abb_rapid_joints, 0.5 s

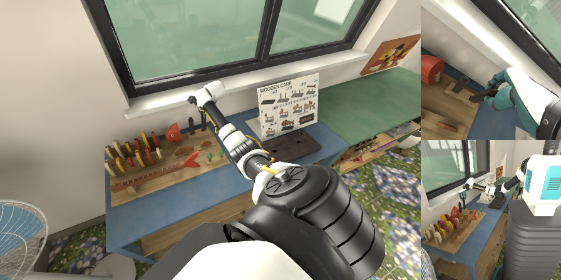R joints 32 30 70 20 -67 10, 575 -496 162, 0 1 -100, 94 -34 0, 12, tips 15 33 124, 23 60 125, 7 60 125, -9 40 60, -20 39 54. Torso joints 440. Base. Head -43 49. Camera 50 -59 740, 48 -44 -76, -68 -73 0
MoveAbsJ [32.1,29.9,69.9,19.8,-67.5,10.0], vmax, fine, tool0;
g_MoveTo 11.7;
Set_thumb [14.9,33.5,124.4];
Set_index [23.4,60.1,125.3];
Set_middle [6.7,60.3,125.4];
Set_ring [-9.3,39.6,60.1];
Set_little [-20.3,38.8,54.4];
Set_torso [439.9];
Set_base [0.0,0.0,0.0];
Set_head [-43.0,49.0];

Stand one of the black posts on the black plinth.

MoveAbsJ [15.6,49.0,87.3,42.9,-66.8,8.9], vmax, fine, tool0;
g_MoveTo 0.0;
Set_thumb [16.2,44.2,121.6];
Set_index [22.6,55.6,124.4];
Set_middle [6.3,55.4,123.5];
Set_ring [-9.5,40.0,60.3];
Set_little [-19.8,38.6,54.4];
